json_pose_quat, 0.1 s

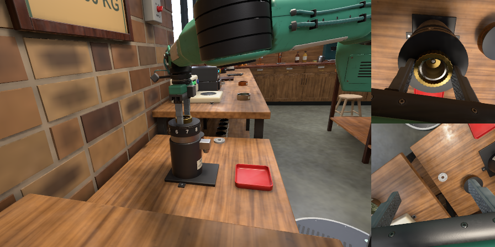R 424 19 467, 0 0 -100, 0 100 0, 110. L 547 375 225, 0 0 -100, 28 -96 0, 58. Camera 119 901 429, 59 -74 -32, -79 -61 -6
{"right": {"position": [0.424, 0.019, 0.467], "rotation": [0.001, 0.000, -1.000, 0.000], "gripper": 0.110}, "left": {"position": [0.547, 0.375, 0.225], "rotation": [0.002, 0.990, 0.143, 0.001], "gripper": 0.058}}

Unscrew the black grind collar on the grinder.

{"left": {"position": [0.547, 0.375, 0.226], "rotation": [0.001, 0.988, 0.152, 0.002], "gripper": 0.048}}
